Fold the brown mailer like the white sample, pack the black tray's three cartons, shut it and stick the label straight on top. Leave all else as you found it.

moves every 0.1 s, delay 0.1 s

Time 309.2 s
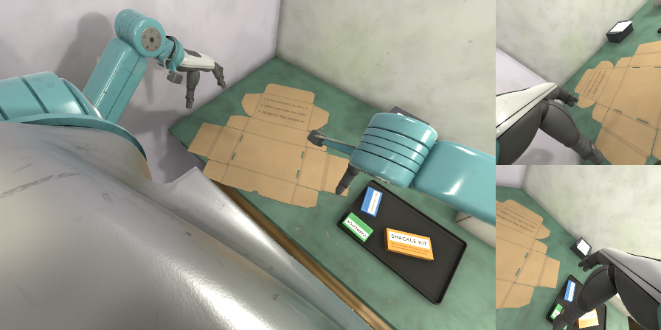C559 R558602310500600500570500571096t515488623i521606624m504606625e597551246 L473606374500600500430500429096t515512623i521394624m504394625e417591308 E544559

hold
R504509502
R510524505500499500500
R514534507500498500500
R515536507500498500500
R515536507500498500500
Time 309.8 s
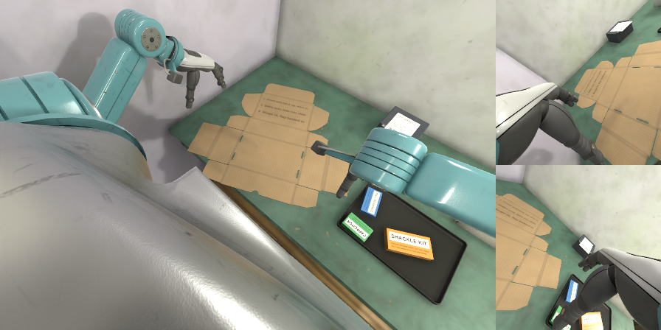C559 R563614312500600500569500573096t515488623i521606624m504606625e598556243 L473606374500600500430500429096t515512623i521394624m504394625e417591308 E544559

R515536508501498500500
R515536508501498500500
R515535508500498500500
R515535507500498500500
R515536507500498500500
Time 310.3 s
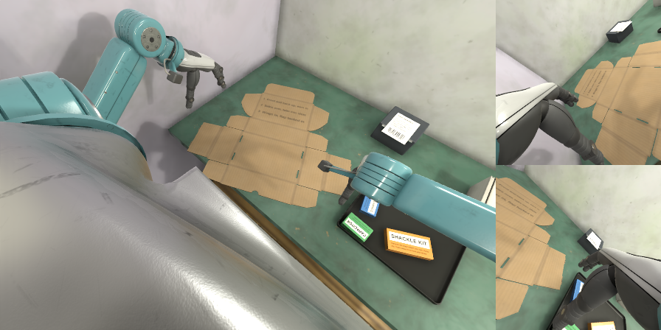C559 R571633317500600499566500575096t515488623i521606624m504606625e597564241 L473606374500600500430500429096t515512623i521394624m504394625e417591308 E544559

R515536508501498500500
R514535508501498500500
R511526505501498500500
R505512502
hold
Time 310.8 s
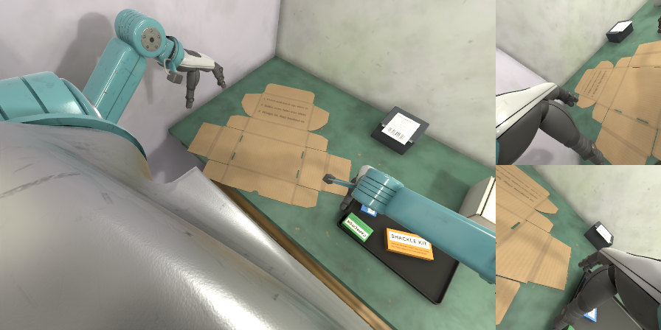C559 R577648319500600500563500577096t515488623i521606624m504606625e593570241 L473606374500600500430500429096t515512623i521394624m504394625e417591308 E544559

R500499500500500500500
hold
hold
R500506500
R499515498500499500500
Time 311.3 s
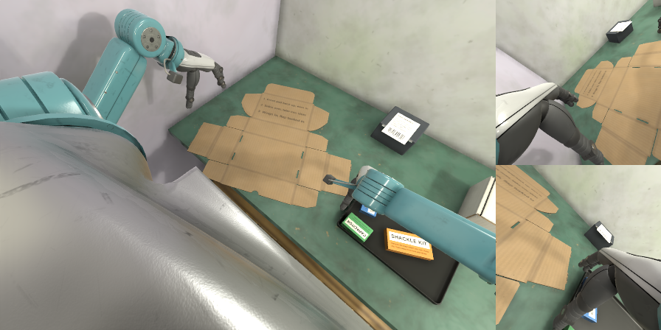C559 R577649320500600500563500577096t515488623i521606624m504606625e593570241 L473606374500600500430500429096t515512623i521394624m504394625e417591308 E544559

R500518496
R503514494
R508507492
R513503488 L501500500
R517501484e514501483 L505501499501499499500
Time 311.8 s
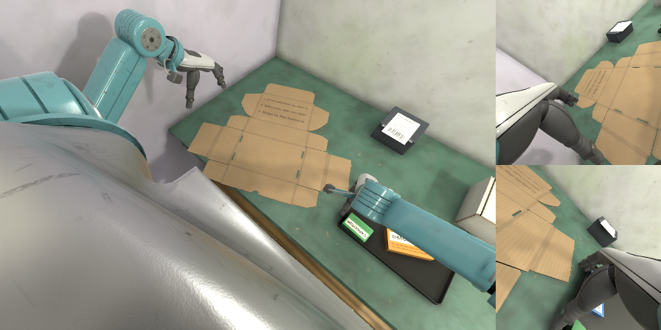C559 R580655316500600500563500578096t516488623i521606624m504606625e594573238 L473607374500600500430500429096t515512623i521394624m504394625e417591308 E544559

R520501481 L510502497502498499500
R523501478t498500500 L518504495502498498500
R525500476 L525507494502499498500
R527500474 L533509492502499498500
R528500473 L540511490
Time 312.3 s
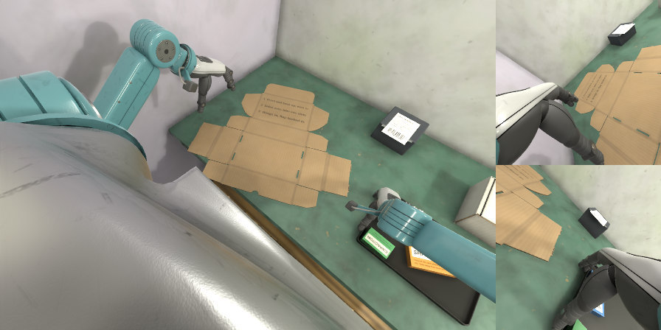C559 R592655304500600500563500578096t516488623i521606624m504606625e604571226 L484610372503600503432504427096t515512623i521394624m504394625e421595307 E544559

R527500474500501500500 L546511489502498499500
R526500475 L550512488502498498500
R524500477 L551513487
R523500479m499500500 L551514487501499499500
R519500482 L551513488502499498500
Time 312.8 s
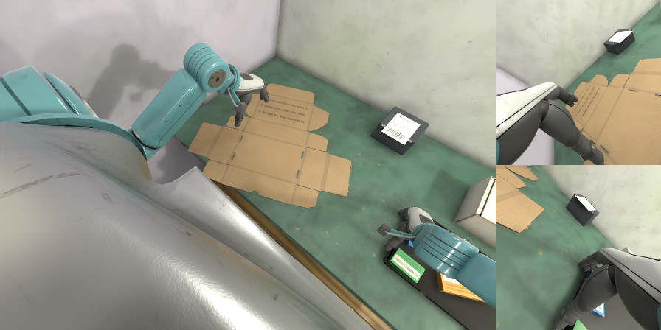C559 R605655291500600500563500577096t515488623i521606624m504606625e611568213 L510616365505600506434507425096t515512623i521394624m504394625e437601309 E544559

R516500484 L551513488502499498500
R509497490 L551513487
R502492498 L551513487501499499500
R498482503t500499500 L551513488501499498500
R498471503 L550514488501499498500
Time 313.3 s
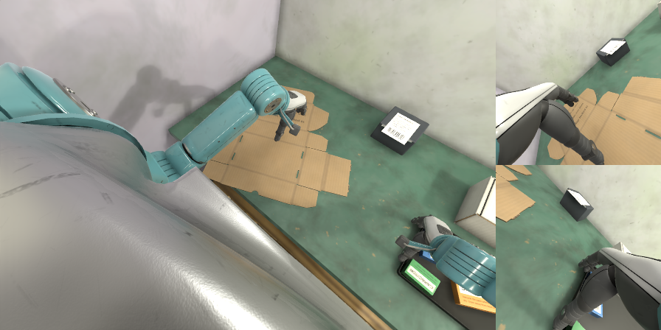C559 R609651288500600500563500577096t515488623i521606624m504606625e613565209 L537623359507599508436511424096t515512623i521394624m504394625e458606306 E544559

R496461504m501500500 L537510491
R491454508 L518504495
R491464508 L503500499501500500500
R495483505
hold
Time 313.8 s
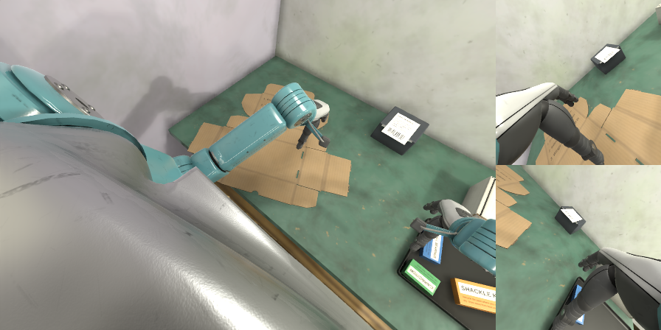C559 R606634290500600500563500577096t515487623i521606624m504606625e617556208 L547626356507599510436512424096t515512623i521394624m504394625e466606305 E544559

hold
hold
hold
hold
L500501501
hold
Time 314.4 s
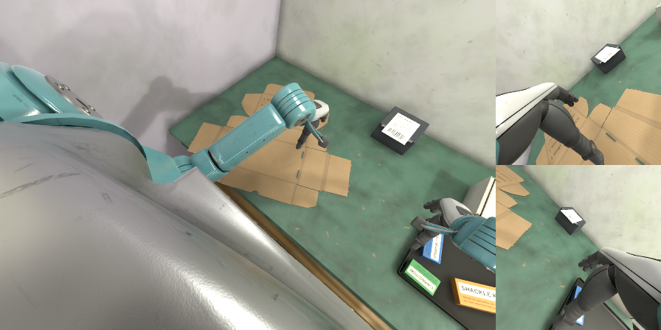C559 R606634290500600500563500577096t515487623i521606624m504606625e616556209 L547626356507599510436512424096t515512623i521394624m504394625e466606305 E544559

hold
hold
B500499504
B501498515
B502496529
R500500500 B502494542
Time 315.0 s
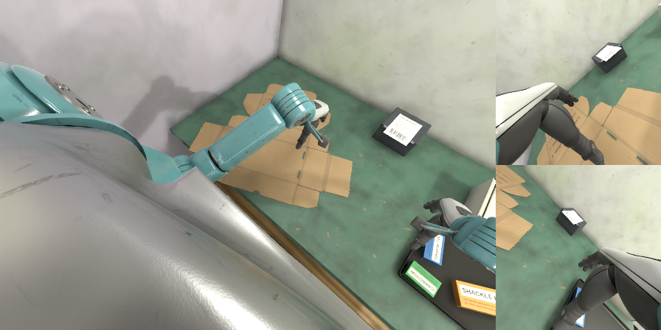C559 R606634291500600500563500577096t515487623i521606624m504606625e617556211 L547626357507599510436512424096t515512623i521394624m504394625e465606305 E544559

B502493553
B503492563
B504491569
B504490571
L500500500 B504490571
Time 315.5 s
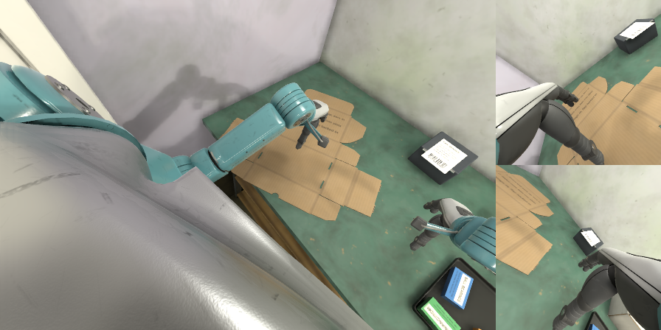C559 R606634290500600500563500577096t515487623i521606624m504606625e618556212 L547626357508599509436512424096t515512623i521394624m504394625e464606304 E544559

B504490568
B504491562
B503493553
B502495542
B501496529
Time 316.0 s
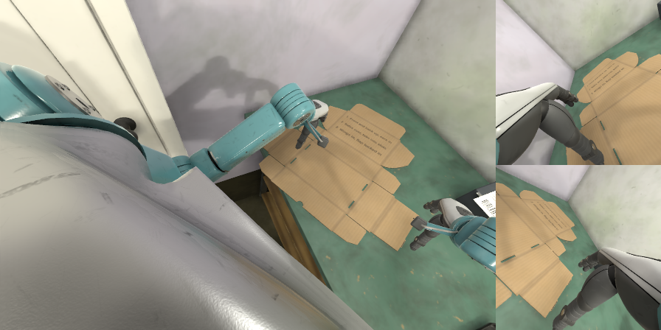C559 R606634290500600500563500577096t515487623i521606624m504606625e617556210 L547626357508599509436512424096t515512623i521394624m504394625e464606304 E544559

B501498514
hold
hold
hold
hold
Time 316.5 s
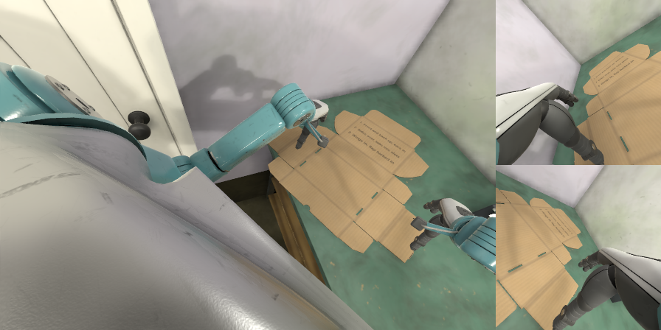C559 R606634290500600500563500577096t515487623i521606624m504606625e616556209 L547626357507599509436512424096t515512623i521394624m504394625e466606305 E544559

hold
hold
R499500500
R496501501500501502500
R491503502501501506500
R486504503501502510500
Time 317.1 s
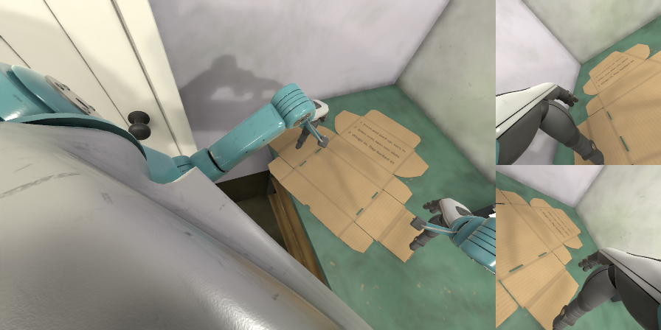C559 R605634291498600500564501577096t515487623i521606624m504606625e616557209 L547626357507599510436512424096t515512623i521394624m504394625e466606305 E544559

R480505505502504514500
R473505507502506519500e498504504
R467503509503507523500e498503505
R462501511503508526500e497505505
R459497513503511530500e496508504
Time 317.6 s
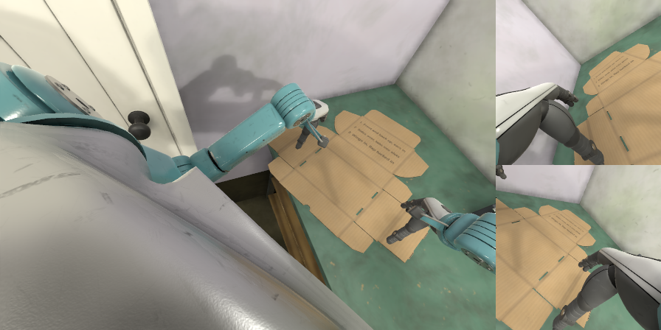C559 R590636294466594506568520571096t515487623i521606624m504606625e615559211 L547626357507599509436512424096t515512623i521394624m504394625e466606305 E544559

R456492516504513534500e496509504
R455485521504515537500e495510505
R456479524504518540500e494511506
R461472528504520542500e494511505
R468466531503523545500e493512505
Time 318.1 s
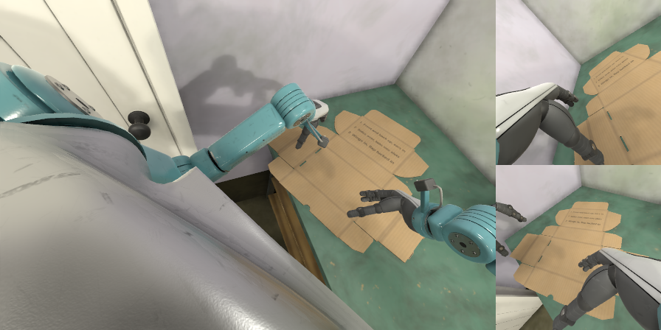C559 R565627306420553528559559556096t515487623i521606624m504606625e612565214 L547626357507599510436512424096t515512623i521394624m504394625e466606305 E544559

R477461534502525548500e492513505
R488458536502528549500e492513505
R501459537501530550500e491514505
R515462537500532552500e491514505
R529470534498533553500
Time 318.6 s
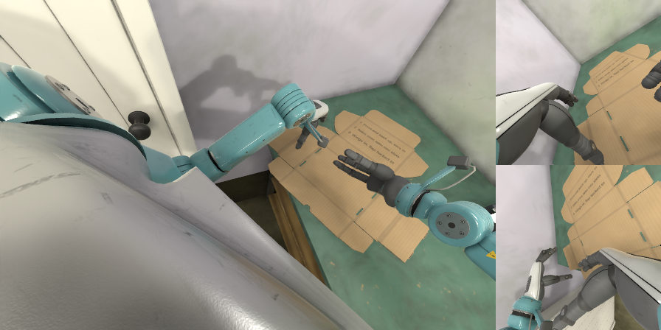C559 R559603326431479569512591539096t515487623i521606624m504606625e608572217 L547626357507599510436512424096t515512623i521394624m504394625e466606305 E544559

R540480530497535553500e489515505
R549492524496536553500e489513505
R554508516493537552500e489513505
R554521507492537552500e488514504
R550534498491537550500
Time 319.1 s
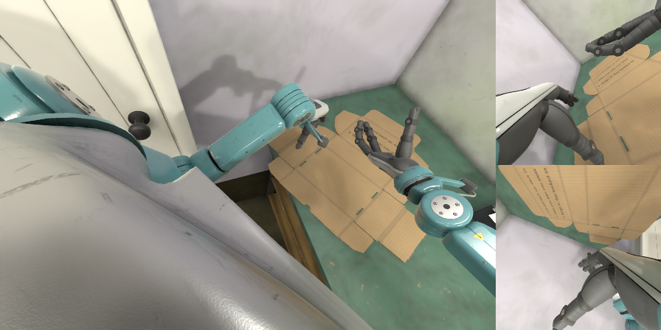C559 R586598340523461589453575546096t515487623i521606624m504606625e602579219 L547626357507599510436512424096t515512623i521394624m504394625e466606305 E544559

R542542490490537549500
R531541487491536549500
R519531489494534551500e491504509
R505519493497531552500e494499512
R495511495498529550500e495497513
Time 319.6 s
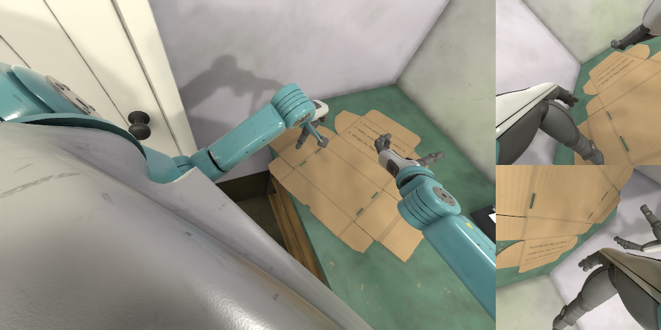C559 R606619334581526553441530575096t515487623i521606624m504606625e596583223 L547626357507599510436512424096t515512623i521394624m504394625e466606305 E544559

R486509496498527548500e494498512
R480506496497525544500e494498512
R476504495496522540500e495499510
R476501496495518535500e495499509
R480500497494512527500e496498508
